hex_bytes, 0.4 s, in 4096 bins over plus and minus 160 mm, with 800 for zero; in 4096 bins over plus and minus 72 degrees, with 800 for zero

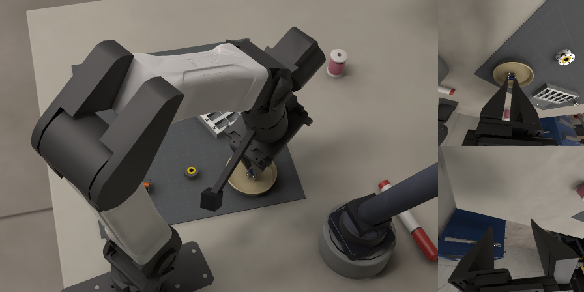R 378 797 893, -27 89 36, -66 10 -74, 75. L 90 893 567, 20 95 25, -75 -1 66, 11. Camera 919, 4 83 56, 100 -4 0

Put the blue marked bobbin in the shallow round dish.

8008008008008008000008067FF80C8008047FF99D
